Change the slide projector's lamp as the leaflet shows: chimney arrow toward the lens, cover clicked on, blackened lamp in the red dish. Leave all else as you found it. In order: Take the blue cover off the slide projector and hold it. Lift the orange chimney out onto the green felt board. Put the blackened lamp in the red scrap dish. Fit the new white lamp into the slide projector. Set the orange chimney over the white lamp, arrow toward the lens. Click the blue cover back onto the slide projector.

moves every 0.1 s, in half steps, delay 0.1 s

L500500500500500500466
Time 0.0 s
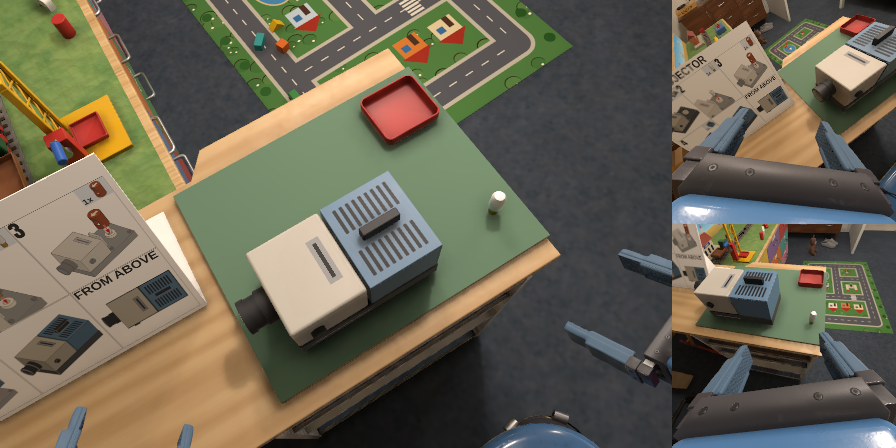C567 R560647288444560557565490575094e630597186 L436637254484560578590542486094e514616170

R495502502500498500500 L509502510499504497500
R485504507498494499500 L524506528498512495500
R473508515494490498500 L542510548497518490500
R464512523493486497500 L554514561499524487500
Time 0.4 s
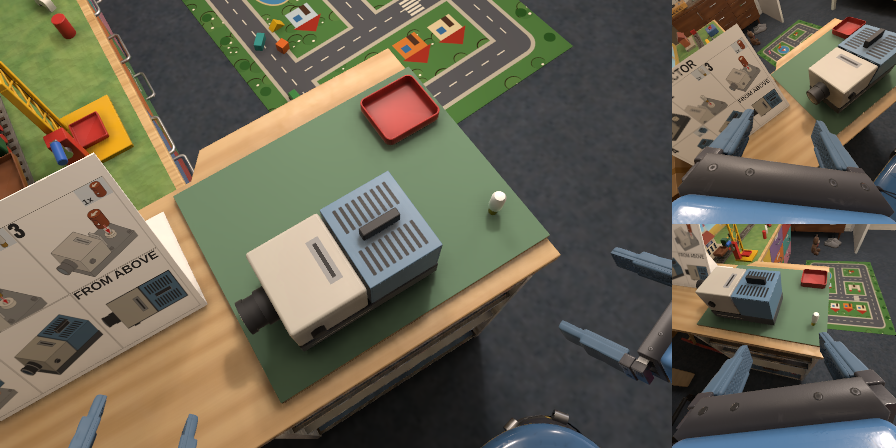C567 R558648289443561554563491577094e629598187 L439638258490561578590540480074e513616171

R459514530494484500500 L561514570497528484500
R458514531494484500500 L563514571497530484500
R461512535494484500500 L564516569497530486500
R464512538496484500500 L566516569496530483500
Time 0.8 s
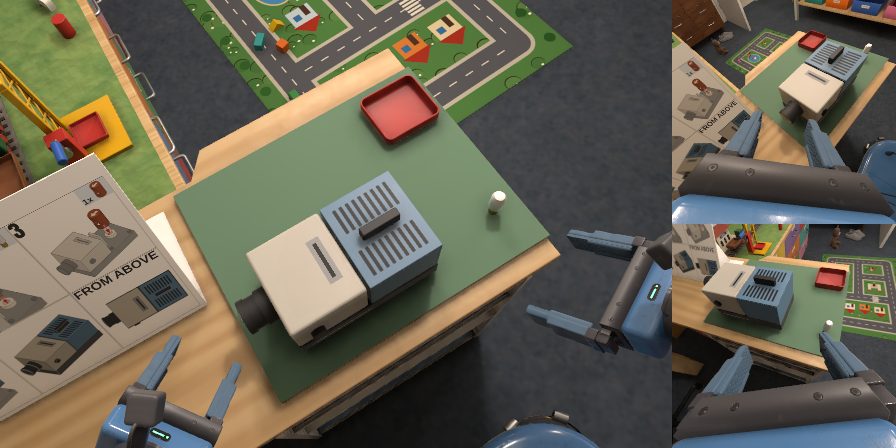C567 R549651296437564544554494584094e623606197 L453642273514563577587529461060e507615177

R469512542495486502500 L566514569496530483500
R472512547497486503500 L564512569497530484500
R478510554497488503500 L564512569497530484500
R483510558499490504500 L562512568497530484500
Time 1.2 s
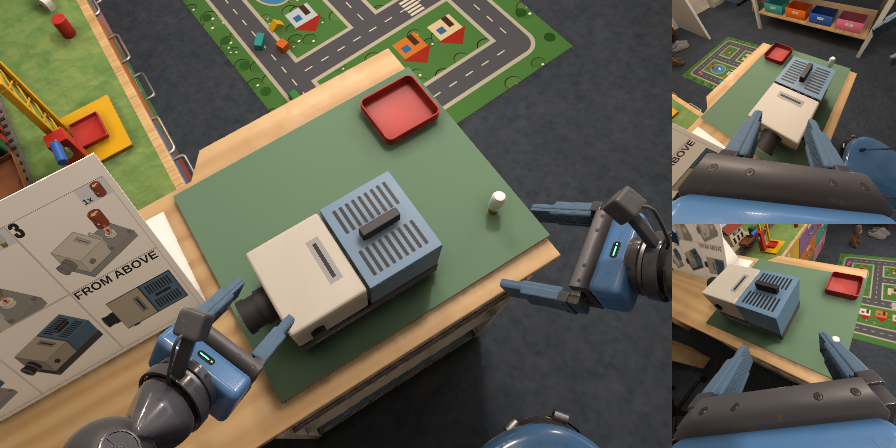C567 R542654308431564534543498590094e613613213 L469645290541562567577516439060e499610191

R489510562500490506500 L562514568497530486500
R496512567500492506500 L563514566497530486500
R506510569500494504500 L560510563497528486500
R515510570500496504500 L553510558497524486500
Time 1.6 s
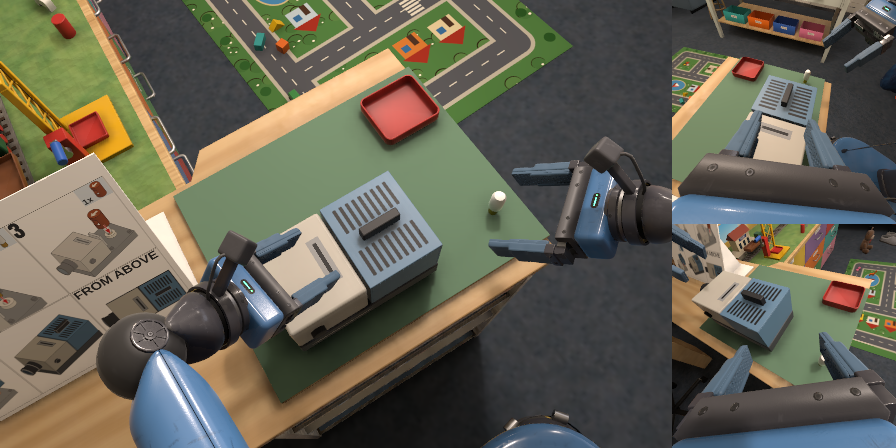C567 R541656320427561530538500593094e607616224 L482648303559558556564507424060e493604203

R518508566502498507500 L545510551496522488500
R518506554502498505500 L535506539497518490500
R516504538503498503500 L525502524498512495500
R509502516 L512502509
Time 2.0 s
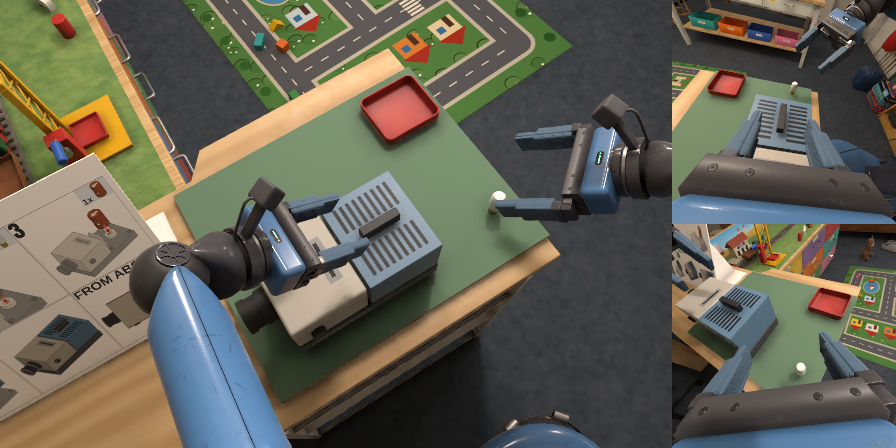C567 R544658333424558529536500593094e603616237 L491650313572553544552500415060e487590222

hold
R501498498 L499500497500500500500
hold
L500500500
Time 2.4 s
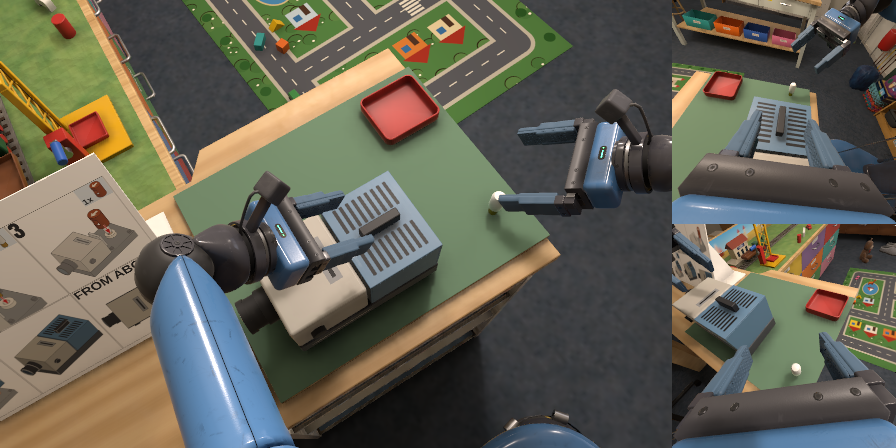C567 R545658334423557529535500594094e603616239 L492650314573553543551500414060e486586226

hold
hold
R501498498
Le501510496
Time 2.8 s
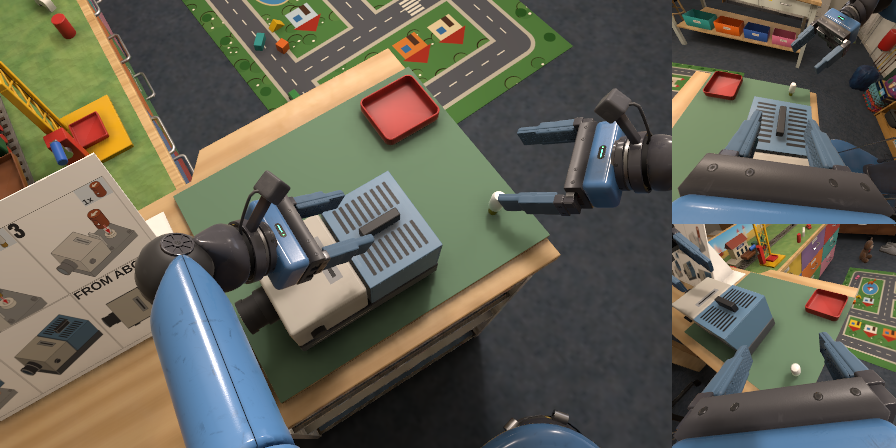C567 R545658335423557529535500594094e603616239 L492650314573554543551500414060e486586226

Re501512498 L500498500e505524491
R500498500e501520498 L500498500e507536488
Re501526498 L500498500e507542486
Re501530498 Le507546486
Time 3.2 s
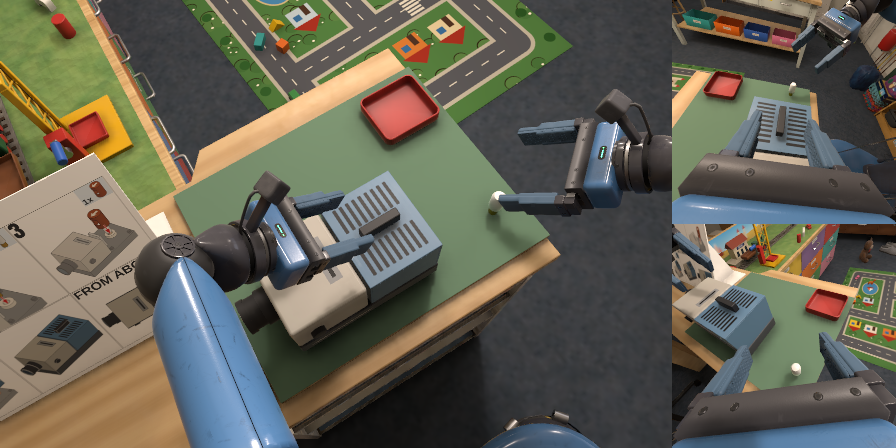C567 R545658335423557529535500593094e603620239 L492650314573554543551500414060e487593223

Re500536500 Le507550488
Re500538500 Le506550489
Re499540502 Le505550491
Re499540502 Le503548493
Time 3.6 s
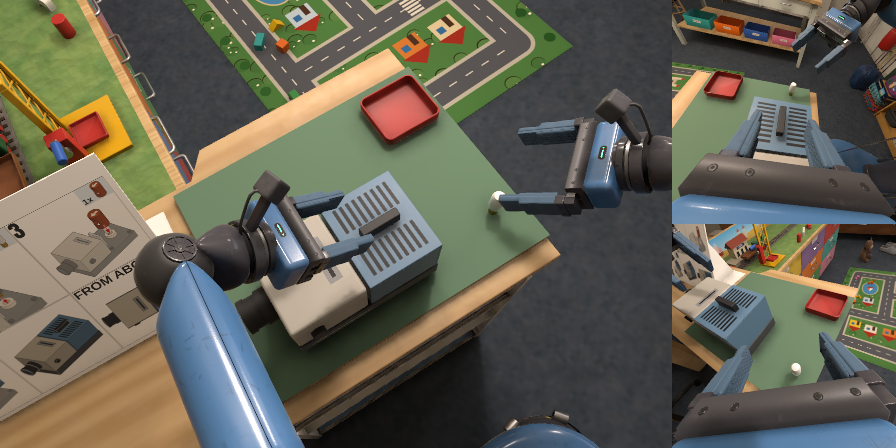C567 R545658335423557529536500593094e603628239 L492650314572554543551500414060e489604221

Re499540504 Le502546494
Re498538506 Le501542496
Re498534506 Le501538496
Re498530506 Le501532498
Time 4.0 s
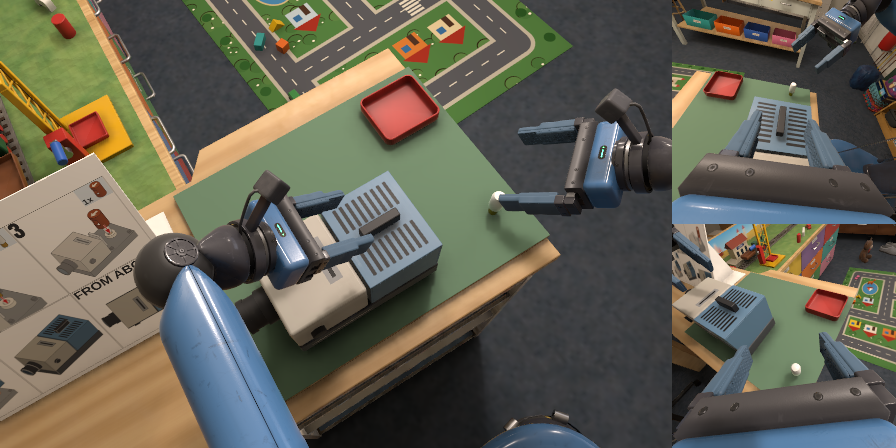C567 R545658335423557529536500593094e603637239 L492650314572554543551500414060e489614220

R500500500e499524504 L501502498e500526500
Re499518504 Le500518500
hold
hold
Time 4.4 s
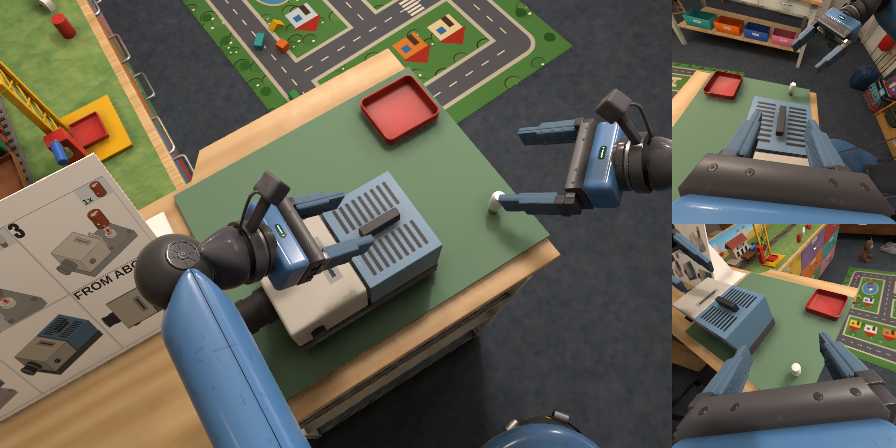C567 R545658335423557529535500593094e603640240 L492650314573554543551500414060e490617219

hold
hold
L509520505502500501484
L517538511
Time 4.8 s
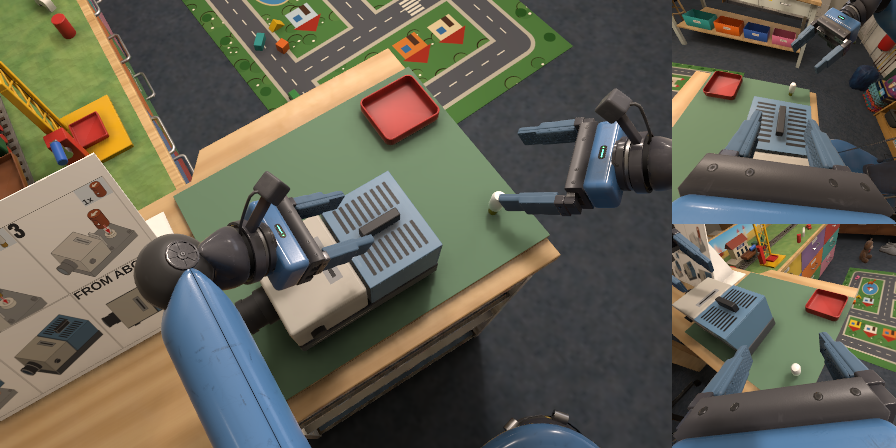C567 R545658335423557529535500594094e603641240 L492652314573553543551500414060e490618220

L526546516
L532544518500498500500
R500500500 L530540518
L525532514
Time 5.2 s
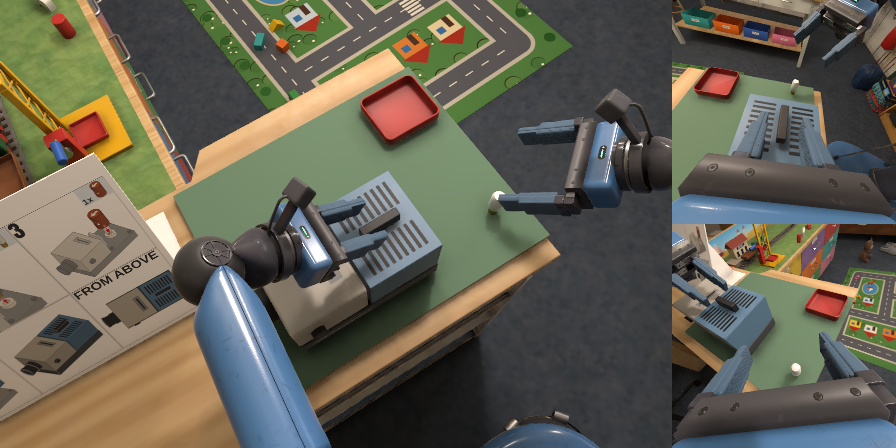C567 R545658335423557529535500594094e603641240 L498661318573553544552500414044e492617221

L514516507500500500500
hold
L497500501
L498500499500500500462
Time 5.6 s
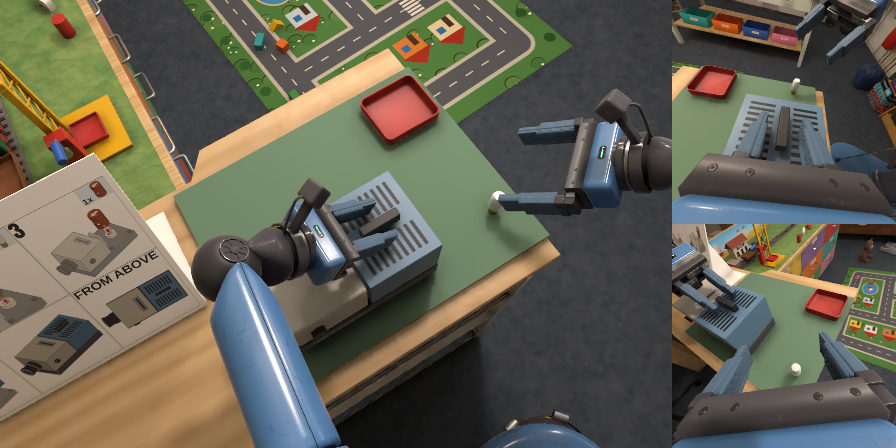C567 R545658335423557529535500594094e603641240 L501664319573553544551500414044e493616223

hold
hold
hold
hold
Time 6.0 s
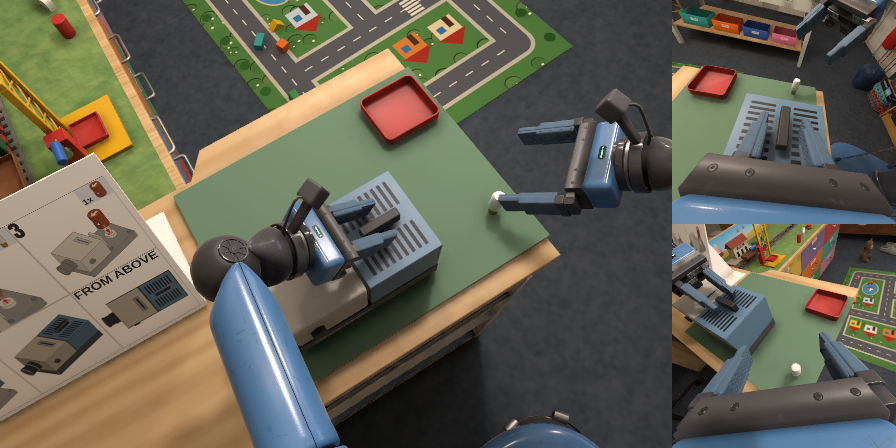C567 R545658335423557529535500594094e603641240 L500664319573553544551500414036e492616223

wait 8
L500500500500500500510
L500500500500500500509
hold
hold
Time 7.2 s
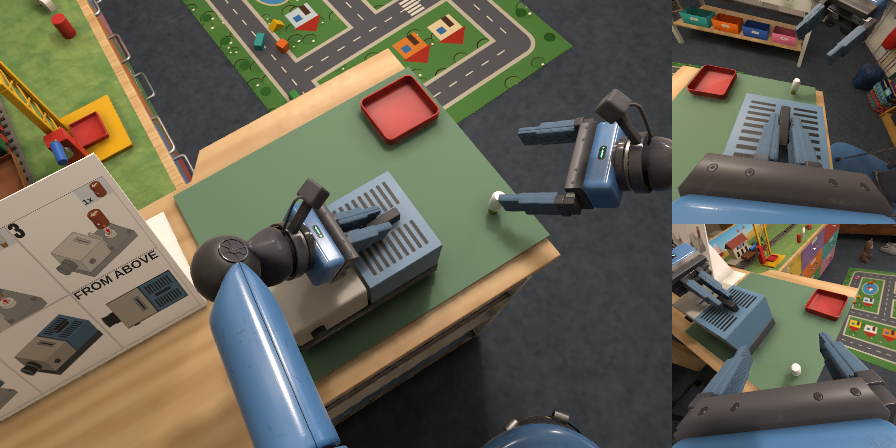C567 R545658335423557529535500594094e603641240 L500664319573553544551500414017e492616223

hold
hold
L498498499
L493498495
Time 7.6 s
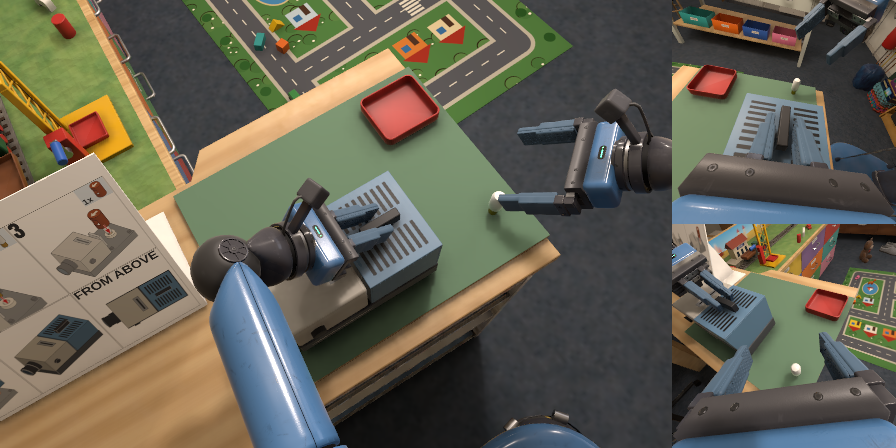C567 R545658335423557529535500594094e603641240 L500664319573553544551500414026e492616223

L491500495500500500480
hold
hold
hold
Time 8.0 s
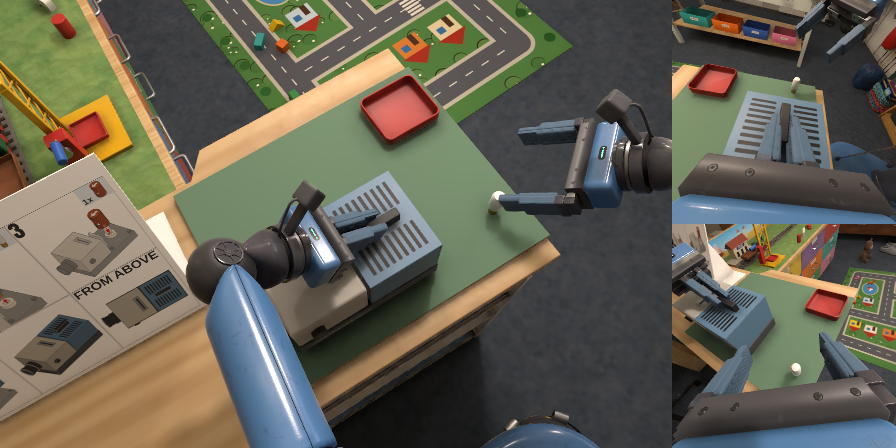C567 R545658335423557529535500594094e603641240 L499664318573553544551500414014e492616223

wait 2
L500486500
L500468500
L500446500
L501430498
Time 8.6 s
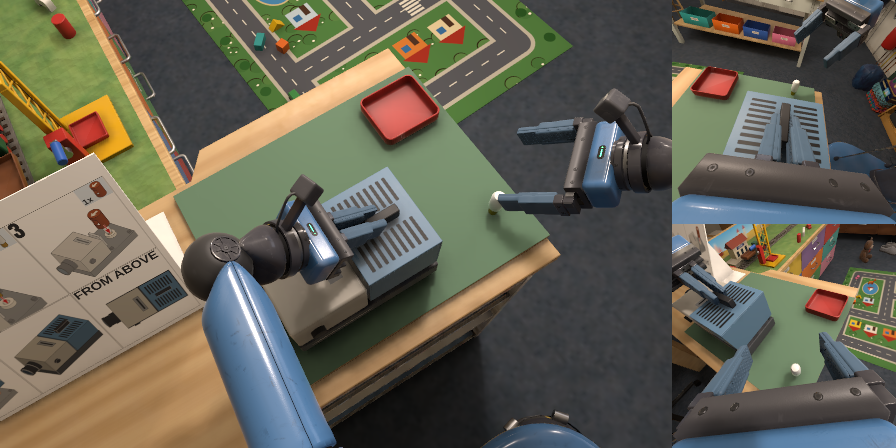C567 R545658335423557529535500594094e603641240 L499659319572553544552500414014e492617222

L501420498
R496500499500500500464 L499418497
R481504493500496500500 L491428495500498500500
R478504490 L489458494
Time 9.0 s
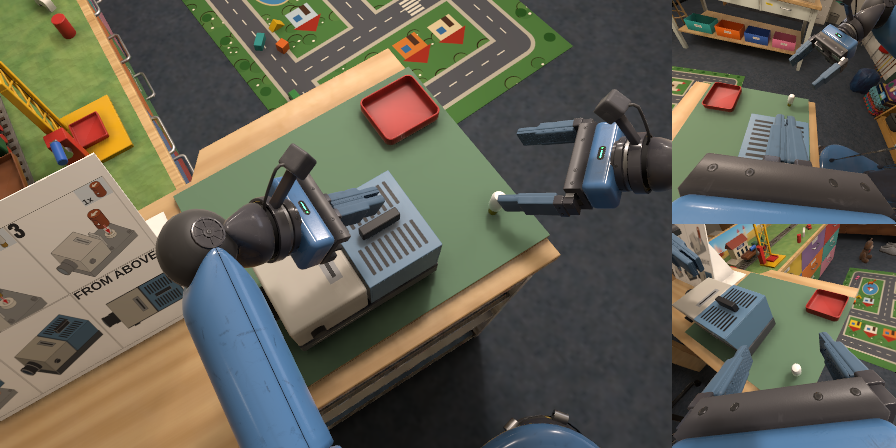C567 R543659334423557528534500594092e603641240 L498640318572554545552501415003e492618221

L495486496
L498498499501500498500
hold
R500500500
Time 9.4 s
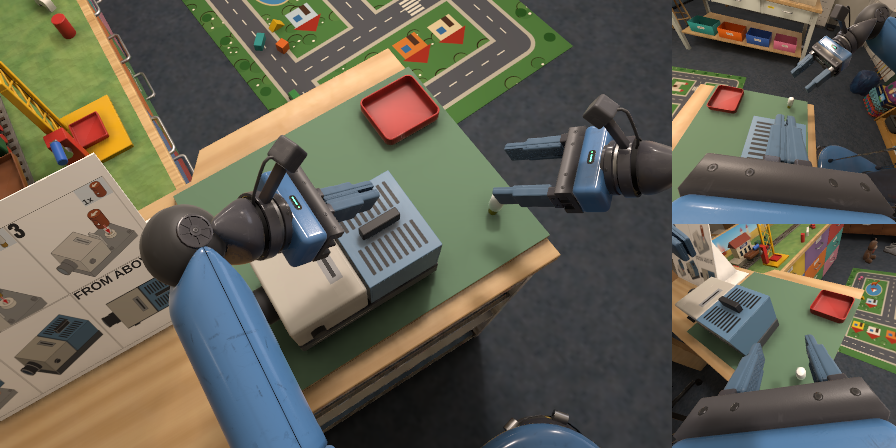C567 R542659333423557528534500594058e603641240 L497639317572553545553500415003e492618221

R500500500 L500502500500500500540
L495514496499500502540
L488528491499502504540
L485540490497502503540
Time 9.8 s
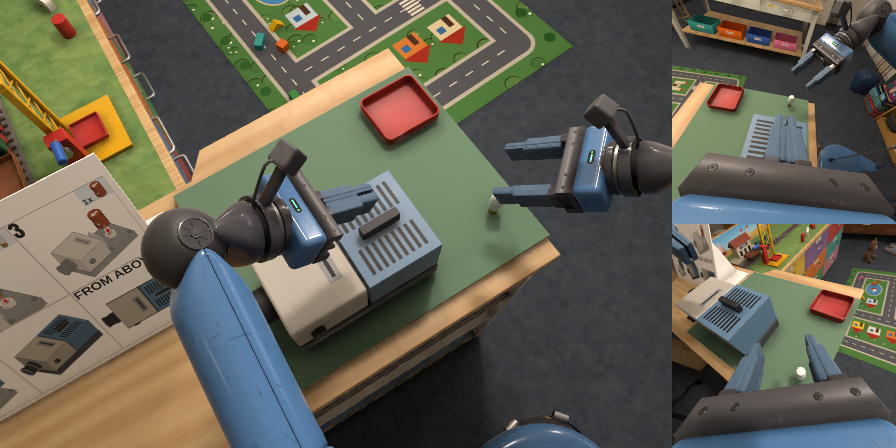C567 R542659333423557528534500594058e603641240 L496642317572554544552501415015e492618220

L483546489496502505529
L485540490
L490528492499502504500
L495516496
